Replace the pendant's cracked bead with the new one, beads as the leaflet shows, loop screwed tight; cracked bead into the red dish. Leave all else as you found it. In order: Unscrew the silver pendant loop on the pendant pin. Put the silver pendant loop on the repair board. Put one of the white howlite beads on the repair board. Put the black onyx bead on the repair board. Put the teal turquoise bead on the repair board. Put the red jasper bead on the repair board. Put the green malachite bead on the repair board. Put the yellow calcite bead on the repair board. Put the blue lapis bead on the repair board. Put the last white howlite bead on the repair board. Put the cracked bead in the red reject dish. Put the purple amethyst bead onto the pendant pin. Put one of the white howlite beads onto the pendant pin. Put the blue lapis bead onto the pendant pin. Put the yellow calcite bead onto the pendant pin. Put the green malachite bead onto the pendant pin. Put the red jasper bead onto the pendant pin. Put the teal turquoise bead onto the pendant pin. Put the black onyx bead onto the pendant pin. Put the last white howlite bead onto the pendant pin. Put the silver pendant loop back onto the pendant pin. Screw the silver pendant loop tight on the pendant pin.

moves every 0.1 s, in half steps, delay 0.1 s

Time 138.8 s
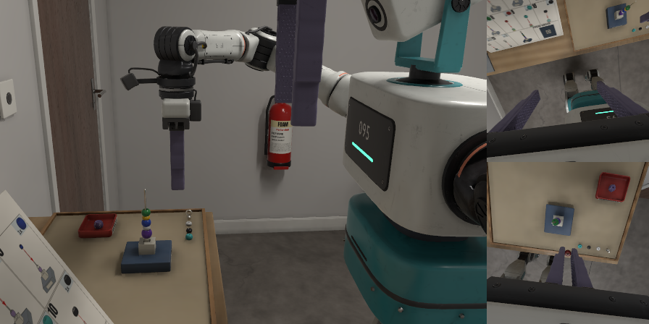C517 R467575452500600500489500599014e508513511 L515526376500600500496500600128e545480311

R443492454
R462506469
R481506485
hold
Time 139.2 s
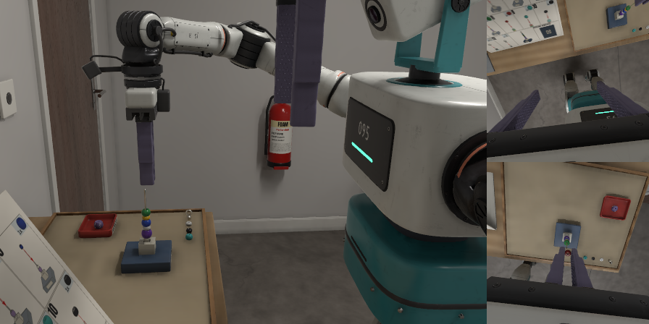C517 R457573443501600500489500599014e503513502 L514526376500600500496500600128e545480311

R498502500
hold
hold
hold
R500504500
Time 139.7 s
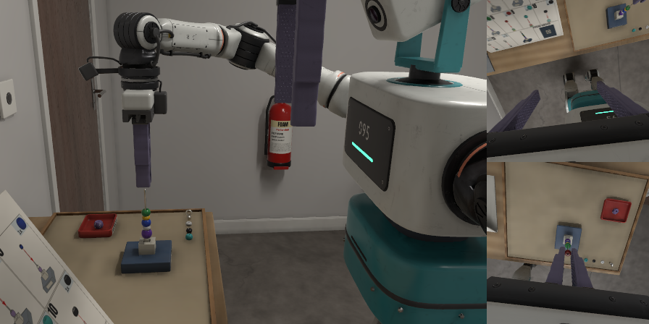C517 R457573443500600500489500599014e503513502 L515526376500600500496500600128e545480311

R500508500
R500514502e502496500
R500522502e500502502
R502528498
